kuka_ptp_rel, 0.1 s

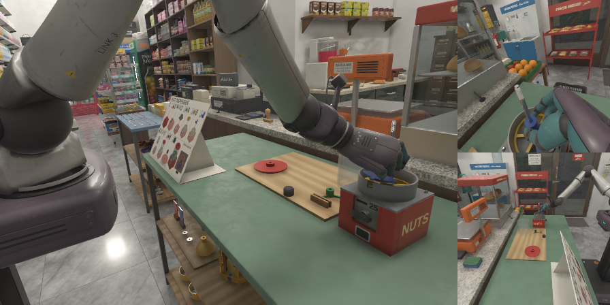R joints 50 57 46 100 43 -44 -1, 675 -210 167, 72 15 -68, 20 -98 0, 8, tips 15 31 124, 15 62 125, 7 45 63, -10 43 56, -22 42 51. Torso joints 720. Base. Camera 128 -511 391, 45 84 -31, 87 -50 -7

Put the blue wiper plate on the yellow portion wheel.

PTP_REL {A1 -0.04, A2 0.15, A3 -0.07, A4 -0.04, A5 -0.17, A6 -0.05, A7 0.12}
GRIP(0.0)
